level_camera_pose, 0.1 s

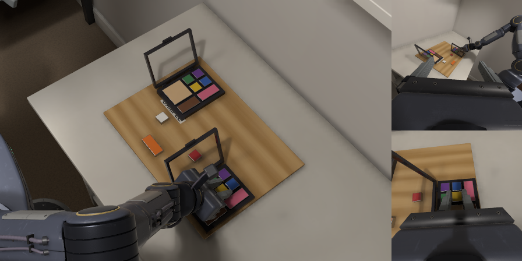R 88 1065 483, 58 67 46, 62 0 -79, 25. L -344 789 828, 82 26 -51, -44 -27 -85, 110. Base. Camera 1110, 2 86 51, 100 -3 0
R522766371558567546562500421025 L414697457582526449456473415110 B500500500

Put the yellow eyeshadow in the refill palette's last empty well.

R522768371559567546562499421021
